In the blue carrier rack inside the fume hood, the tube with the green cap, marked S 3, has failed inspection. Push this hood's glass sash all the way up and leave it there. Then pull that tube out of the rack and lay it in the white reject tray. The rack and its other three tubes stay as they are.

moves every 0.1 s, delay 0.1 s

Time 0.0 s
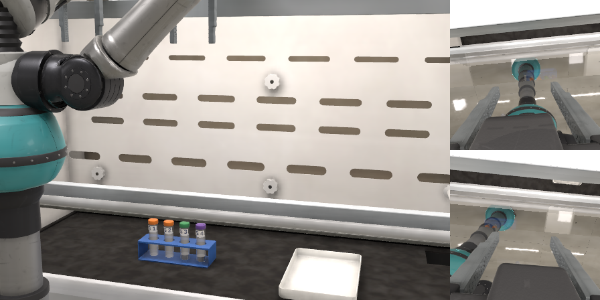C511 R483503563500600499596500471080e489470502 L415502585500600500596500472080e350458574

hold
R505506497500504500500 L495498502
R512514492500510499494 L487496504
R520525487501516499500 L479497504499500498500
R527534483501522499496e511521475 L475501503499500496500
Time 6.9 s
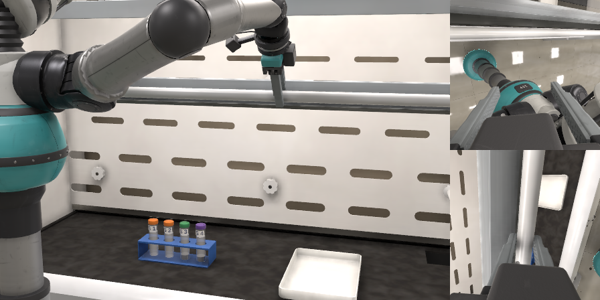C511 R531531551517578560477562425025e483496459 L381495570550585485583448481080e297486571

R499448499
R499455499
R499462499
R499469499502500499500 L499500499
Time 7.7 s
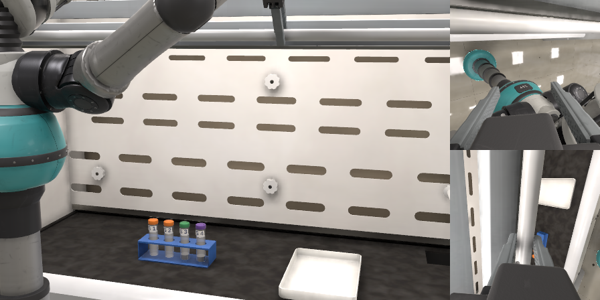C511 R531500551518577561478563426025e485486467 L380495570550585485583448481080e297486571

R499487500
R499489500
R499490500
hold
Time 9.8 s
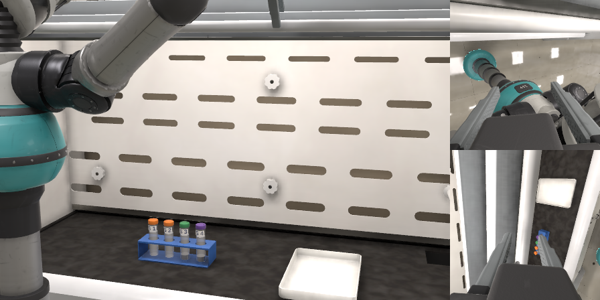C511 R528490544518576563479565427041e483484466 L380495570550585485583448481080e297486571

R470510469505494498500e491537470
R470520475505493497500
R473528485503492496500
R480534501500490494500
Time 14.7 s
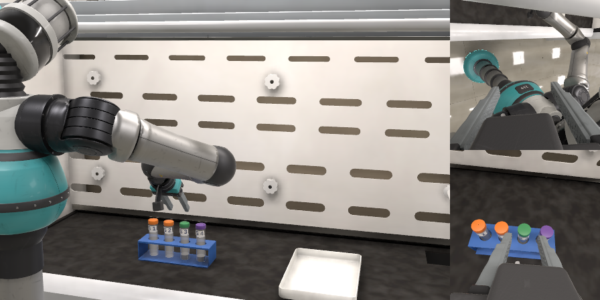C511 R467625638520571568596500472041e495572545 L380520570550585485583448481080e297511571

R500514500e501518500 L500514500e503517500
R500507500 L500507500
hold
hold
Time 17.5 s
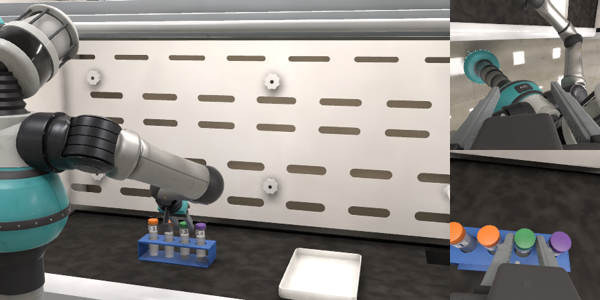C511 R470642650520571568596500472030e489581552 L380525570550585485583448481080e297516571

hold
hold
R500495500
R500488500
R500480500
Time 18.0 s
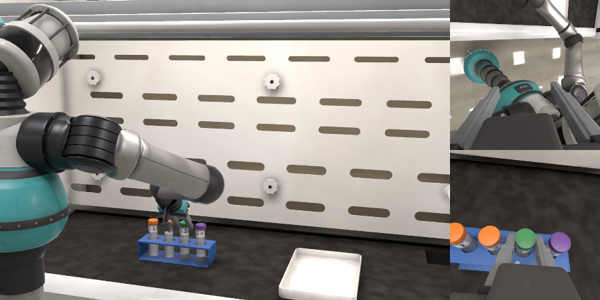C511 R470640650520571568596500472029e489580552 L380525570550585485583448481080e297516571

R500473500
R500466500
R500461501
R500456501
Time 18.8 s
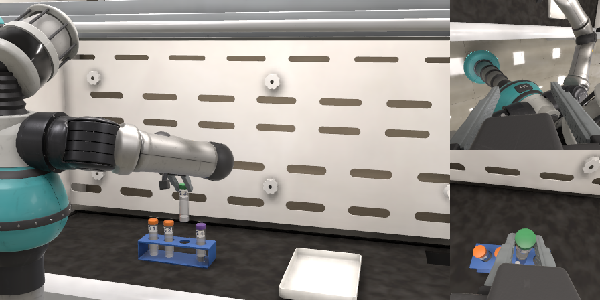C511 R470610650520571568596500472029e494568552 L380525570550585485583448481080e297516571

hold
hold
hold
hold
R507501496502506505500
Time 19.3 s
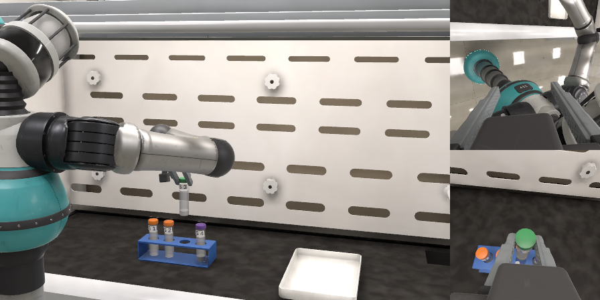C511 R470607650520571568596500472029e495566553 L380525570550585485583448481080e297516571

R515502491505513511500
R524503486507519516500
R529505483508523519500
R532505482508526521500
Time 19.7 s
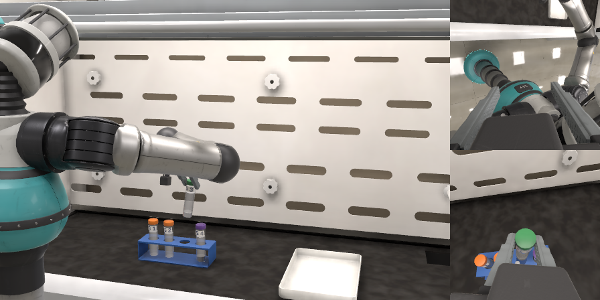C511 R479608645523569568583523449029e499569545 L380525570550585485583448481080e297516571

R532505482509526521500
R532505482509526521500
R533505481509526521500
R533506481509526521500
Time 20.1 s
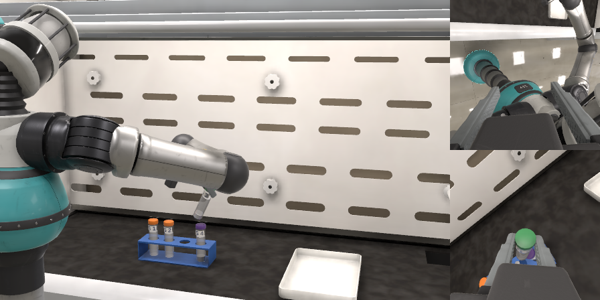C511 R493610637528568567546552428029e503571534 L380525570550585485583448481080e297516571

R532507482509526521500
R532508482509525521500
R532510481510526521500
R532512481511526521500
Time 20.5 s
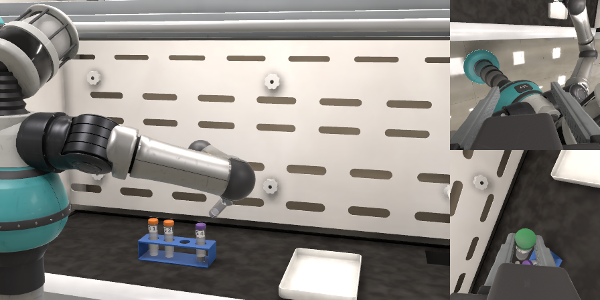C511 R505613630531569566505568427029e505572527 L380525570550585485583448481080e297516571

R532513482511526521500
R532514482511526521500
R531516481511526520500
R532518481512526520500
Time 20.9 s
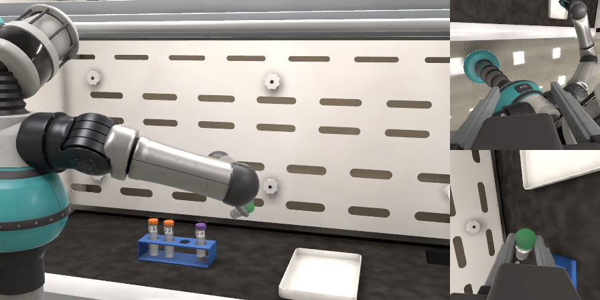C511 R519619622535569564457572446029e507572518 L380525570550585485583448481080e297516571

R532519482512526520500
R532521481512525520500
R532523481513526520500
R532524481513526519500
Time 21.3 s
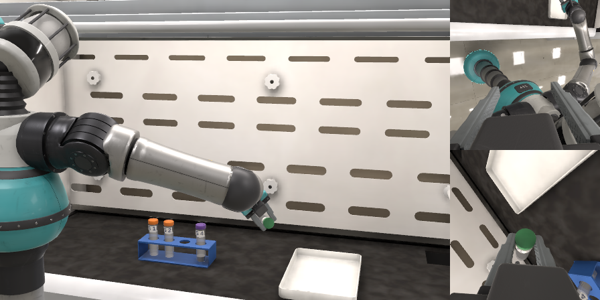C511 R533628614539569561423561482029e507573511 L380525570550585485583448481080e297516571

R532525481513526519500
R532525481513526519500
R532525481513526519500
R531526482512525519500
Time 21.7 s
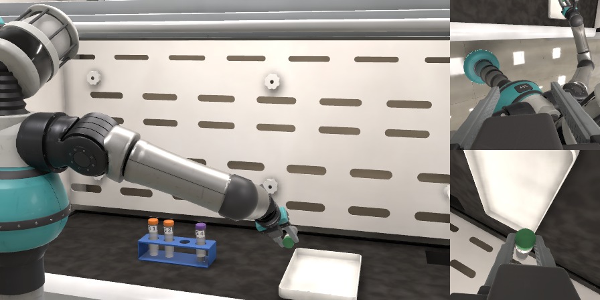C511 R547639606543569559410535525029e506576508 L380525570550585485583448481080e297516571

R529526483512524517500
R525526485510521515500
R520528487508517512500e494512509
R514528492506511507500
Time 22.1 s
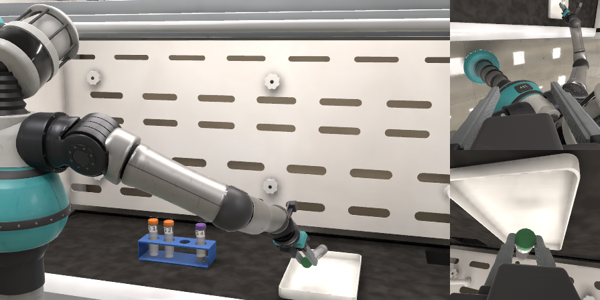C511 R559652598545571555420505559029e502583510 L380525570550585485583448481080e297516571

R508529496503506504500
R503524498
R501518500500501500500
R500512500
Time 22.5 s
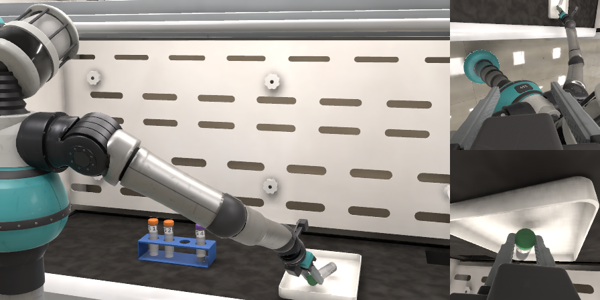C511 R561662597545571554423500564029e499589516 L380525570550585485583448481080e297516571

R500508500
R500504500
hold
hold
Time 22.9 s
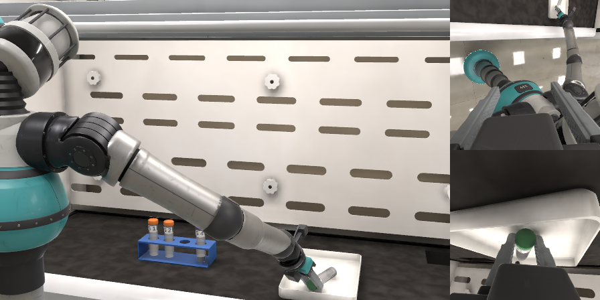C511 R561664597546571554423500564029e498590517 L380525570550585485583448481080e297516571

R500501499500500500513
hold
R500500500
hold
R499495499
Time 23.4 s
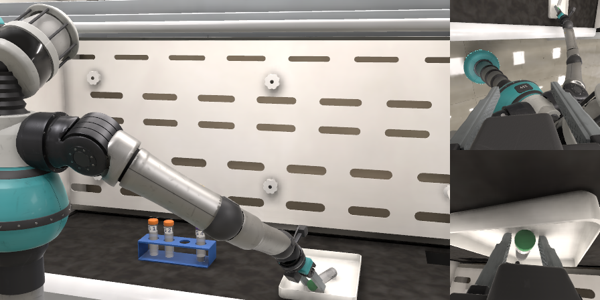C511 R561665597546571554423500564042e498590517 L380525570550585485583448481080e297516571

R497488496
R494479492500500500506
R490470488
R487463485500500501514
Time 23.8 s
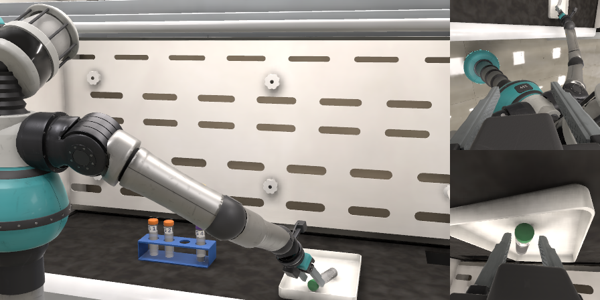C511 R560660595546571554423500564047e500587511 L380525570550585485583448481080e297516571

R484460482
R483459480500499500517
R482459479e514436479
R482462481500500501510
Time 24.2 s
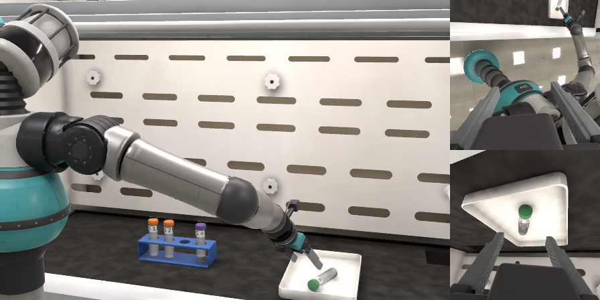C511 R553641586546570554423500564073e507565495 L380525570550585485583448481080e297516571

R484471486500500501500
R489482490
R495492494
hold
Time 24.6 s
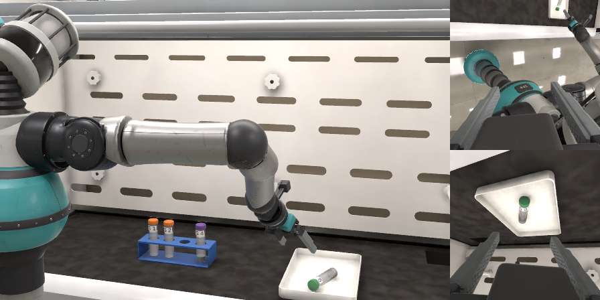C511 R547630581546570555423500564080e509546496 L380525570550585485583448481080e297516571

hold
R501500500
hold
hold
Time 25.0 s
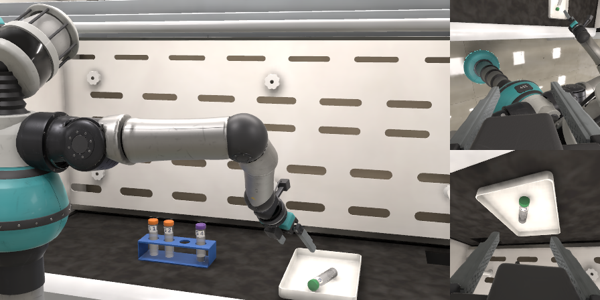C511 R547630581546570555423500564080e509545497 L380525570550585485583448481080e297516571

hold
hold
hold
hold
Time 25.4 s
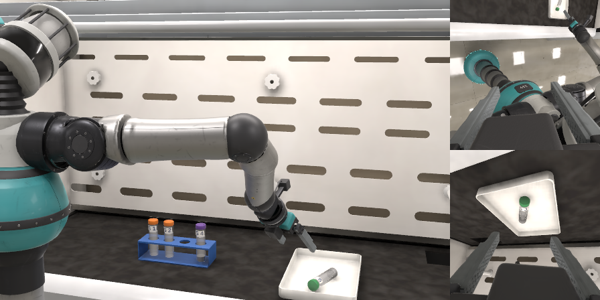C511 R547630581546570555423500564080e509545497 L380525570550585485583448481080e297516571

done
